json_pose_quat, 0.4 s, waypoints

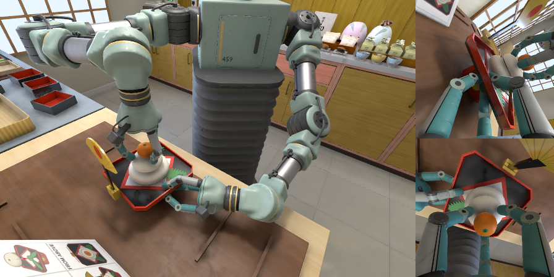R 428 -289 153, 1 0 -100, -74 -67 -1, 51, tips 0 -31 146, 30 17 146, -30 18 146. L 483 -236 75, -30 -95 -13, -4 -12 99, 0, tips 0 12 145, 5 -4 145, -5 -4 146. Base. Camera 816 -183 515, -77 10 -63, 8 100 5
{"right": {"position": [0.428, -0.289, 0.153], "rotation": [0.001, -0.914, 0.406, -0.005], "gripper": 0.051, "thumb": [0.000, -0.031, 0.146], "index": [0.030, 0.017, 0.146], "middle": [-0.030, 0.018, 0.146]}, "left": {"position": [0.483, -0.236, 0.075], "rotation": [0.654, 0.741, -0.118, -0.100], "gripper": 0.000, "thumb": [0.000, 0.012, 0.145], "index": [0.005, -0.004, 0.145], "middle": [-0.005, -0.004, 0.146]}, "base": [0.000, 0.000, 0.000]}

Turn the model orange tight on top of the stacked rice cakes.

{"right": {"position": [0.427, -0.288, 0.161], "rotation": [0.001, -0.881, 0.474, -0.004], "gripper": 0.038, "thumb": [0.000, -0.030, 0.146], "index": [0.025, 0.014, 0.146], "middle": [-0.025, 0.015, 0.146]}, "left": {"rotation": [0.654, 0.741, -0.119, -0.100], "gripper": 0.039, "thumb": [0.000, -0.016, 0.126], "index": [-0.027, 0.016, 0.113], "middle": [0.029, 0.017, 0.111]}}
